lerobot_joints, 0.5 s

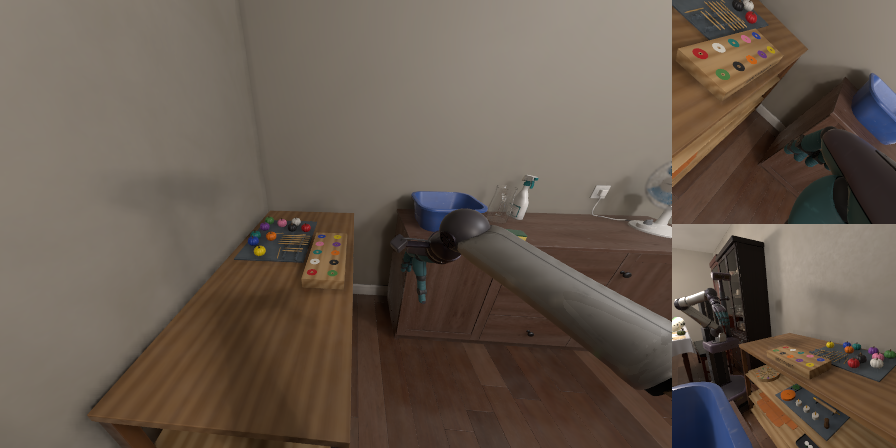R joints 94 41 118 100 -51 66 25, 473 -78 243, 0 0 -100, 100 0 0, 96, tips 15 -12 123, 21 106 124, 4 106 125, -13 107 122, -28 104 102. Torso joints 472. Base. Head -3 26. Camera 32 147 629, 90 -5 -44, -6 -100 0
{"j1.pos": 94.5, "j2.pos": 40.8, "j3.pos": 117.5, "j4.pos": 99.9, "j5.pos": -51.0, "j6.pos": 65.7, "j7.pos": 25.2, "grip.pos": 100, "thumb_x.pos": 14.9, "thumb_y.pos": -12.0, "thumb_z.pos": 123.1, "index_x.pos": 21.1, "index_y.pos": 105.6, "index_z.pos": 124.2, "middle_x.pos": 3.9, "middle_y.pos": 106.3, "middle_z.pos": 125.3, "ring_x.pos": -12.6, "ring_y.pos": 106.7, "ring_z.pos": 121.6, "little_x.pos": -28.2, "little_y.pos": 104.4, "little_z.pos": 102.2, "t1.pos": 471.7, "forward.pos": 0.0, "left.pos": 0.0, "turn_left.pos": 0.0, "pan.pos": -3.4, "tilt.pos": 25.9}

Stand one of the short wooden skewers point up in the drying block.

{"j1.pos": 94.5, "j2.pos": 40.8, "j3.pos": 117.5, "j4.pos": 99.9, "j5.pos": -51.0, "j6.pos": 65.7, "j7.pos": 25.2, "grip.pos": 100, "thumb_x.pos": 14.9, "thumb_y.pos": -12.0, "thumb_z.pos": 123.1, "index_x.pos": 21.1, "index_y.pos": 105.6, "index_z.pos": 124.3, "middle_x.pos": 3.9, "middle_y.pos": 106.3, "middle_z.pos": 125.3, "ring_x.pos": -12.6, "ring_y.pos": 106.7, "ring_z.pos": 121.6, "little_x.pos": -28.2, "little_y.pos": 104.3, "little_z.pos": 102.2, "t1.pos": 471.7, "forward.pos": 7.4, "left.pos": -7.9, "turn_left.pos": 0.7, "pan.pos": -3.4, "tilt.pos": 25.9}
